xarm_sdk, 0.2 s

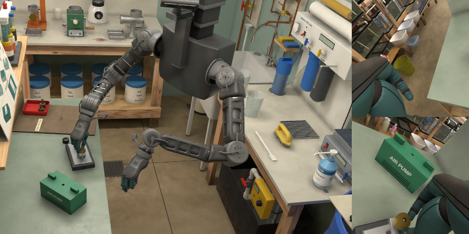R 497 -201 104, 1 -1 -100, 93 37 1, 4, tips 15 34 123, 16 61 124, 7 44 63, -11 43 56. L 553 200 188, 1 0 -100, -98 -18 -1, 16, tips 15 -25 124, 15 -69 126, 7 -43 74, -10 -40 66. Base. Camera 1422 1079 1342, -66 -52 -54, -68 73 12
right.set_servo_cartesian([497.2, -201.1, 104.2, 179.6, 0.8, 111.9])
right.set_gripper_position(34)
right.move_thumb(14.7, 33.6, 123.0)
right.move_index(15.7, 60.6, 123.9)
right.move_middle(6.8, 44.5, 63.0)
right.move_ring(-10.5, 43.4, 55.7)
left.set_servo_cartesian([553.5, 200.5, 187.8, -179.6, 0.2, -79.8])
left.set_gripper_position(138)
left.move_thumb(14.6, -25.3, 124.3)
left.move_index(15.1, -68.6, 125.6)
left.move_middle(6.6, -43.2, 73.9)
left.move_ring(-9.7, -40.1, 66.0)
base.move(0.0, 0.0, 0.0)

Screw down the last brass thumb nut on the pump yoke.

right.set_servo_cartesian([497.0, -199.8, 104.2, 179.6, 0.8, 111.9])
right.set_gripper_position(0)
right.move_thumb(21.0, 48.5, 118.1)
right.move_index(16.9, 50.6, 120.8)
right.move_middle(6.8, 44.6, 63.1)
left.set_servo_cartesian([553.4, 201.6, 187.9, -179.6, 0.2, -79.8])
left.set_gripper_position(136)
left.move_thumb(14.6, -25.4, 124.3)
left.move_index(14.9, -68.9, 125.6)
left.move_middle(5.7, -43.0, 74.0)
left.move_ring(-9.8, -40.1, 66.1)
base.move(0.0, -0.1, 0.0)
